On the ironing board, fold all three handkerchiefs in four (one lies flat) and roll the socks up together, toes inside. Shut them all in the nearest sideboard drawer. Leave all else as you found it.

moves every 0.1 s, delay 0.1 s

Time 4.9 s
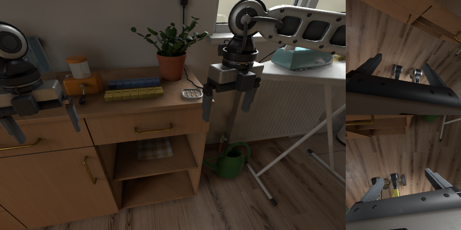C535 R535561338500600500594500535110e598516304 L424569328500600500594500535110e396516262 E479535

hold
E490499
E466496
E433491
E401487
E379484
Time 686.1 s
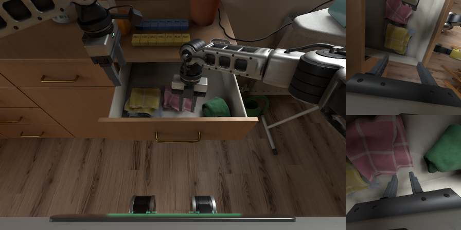C558 R513627337496597478599500485031e567553303 L463584340508600500500500400076e401535296 E500557

R504506502
R502506501
R500506500
R500507500
R500506501
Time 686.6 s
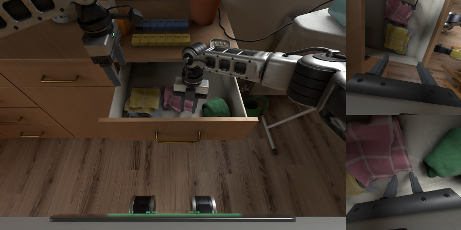C558 R515630338497597478599500485031e567554303 L463584340508600500500500400076e401535296 E500557

R500504500
R500503500
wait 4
R500502500
hold
R501503499
hold
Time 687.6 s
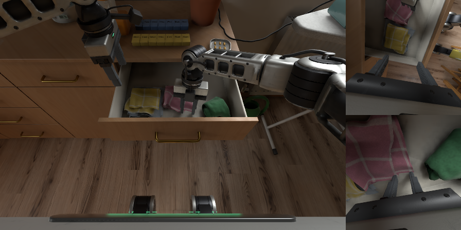C558 R515632338496597478599500485031e566555303 L463584340508600500500500400076e401535296 E500557

hold
hold
hold
R500503499500500499497
hold
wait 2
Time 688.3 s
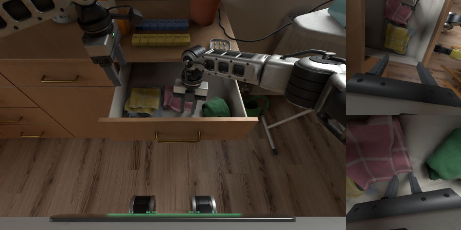C558 R515632338496598478599500485028e566555303 L463584340508600500500500400076e401535296 E500557

R501503499500500500497
R502503499500500500496
R503503499
R503503499499500499497
hold
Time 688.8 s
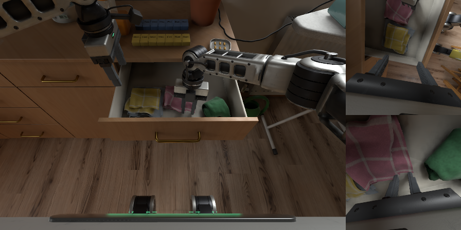C558 R515632338496598479599501485022e567555302 L463584340508600500500500400076e401535296 E500557

R502503499
R503503499500500499497
hold
R503503499500500499497
R503503499
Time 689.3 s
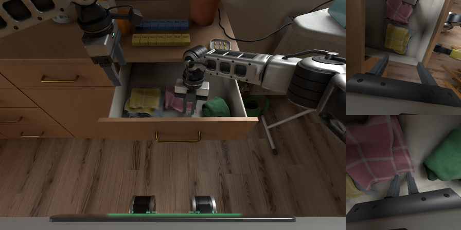C558 R515632338496598478599501485016e567555302 L463584340508600500500500400076e401535296 E500557

R503503499499500500497
R503502499
R503502499500500499497
hold
R502503499
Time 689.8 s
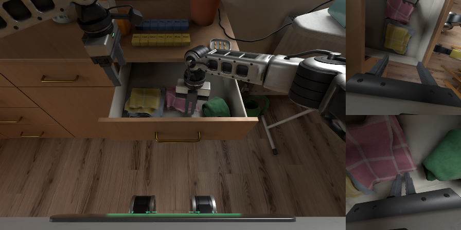C558 R516632338496598478599501485011e568555302 L463584340508600500500500400076e401535296 E500557

R503503499
hold
R503503499
R503503499499500500503
hold
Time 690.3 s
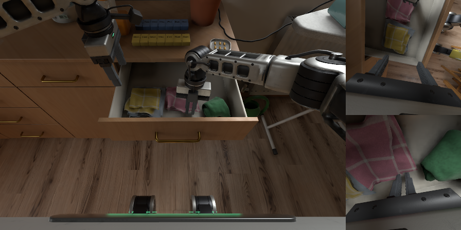C558 R517632338496598479599501485013e568555302 L463584340508600500500500400076e401535296 E500557

R502503499500500499495
hold
hold
R501504499
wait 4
R501502499
R501501499499500500505
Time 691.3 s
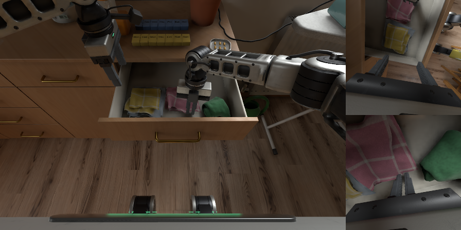C558 R517632338496598479599500485008e569555302 L463584340508600500500500400076e401535296 E500557

R501498498
R500494498
R499492499
R499492500499500499509
R497493500499499499500
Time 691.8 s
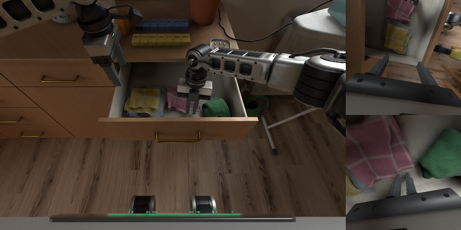C558 R518630337496597478599500485013e570554302 L463584340508600500500500400076e401535296 E500557

R494494499500497500509
R491495499501496500500
R489496499501496500509
R489497500501496500500
R490498500501496500509
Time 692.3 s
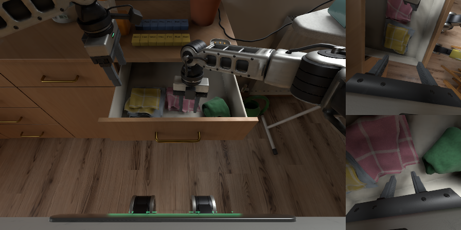C558 R515627336498597478599500489041e567553303 L463584340508600500500500400076e401535296 E500557

R490500500501496500500
R490501500501497500508
R491502500501497500500
R493502500501497500500
R495502500
